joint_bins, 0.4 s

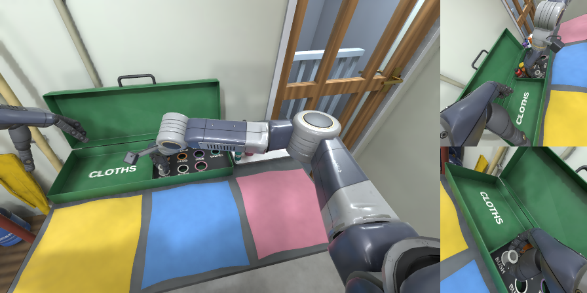R joints 9 90 -90 80 63 -63 48, 545 87 46, 0 0 -100, 87 50 0, 22, tips 15 29 124, 23 66 125, 6 65 125, -11 43 56, -22 42 51. L joints 55 81 -42 83 88 -102 -21, 502 297 202, -1 0 -100, -71 71 0, 96, tips 15 12 123, 21 -106 124, 4 -106 125, -13 -107 122, -28 -104 102. Torso joints 515. Base. Head -12 42. Camera 116 -16 503, 72 -15 -67, -21 -98 0

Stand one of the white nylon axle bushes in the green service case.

129 127 128 128 127 129 128 17 128 128 128 128 128 128 128 128 128 128 128 128 128 128 128 128 128 128 128 128 128 128 255 128 128 128 128 128 128 128 128 128 128 128 128 128 128 128 128 128 128 128 128 128
